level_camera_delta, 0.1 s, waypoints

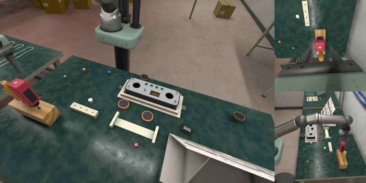R -398 306 303, 0 100 0, -29 0 -96, 64. Base. Camera 550, 5 76 65, 100 -6 0

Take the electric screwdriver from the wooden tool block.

R500500500499499501500 B500500500
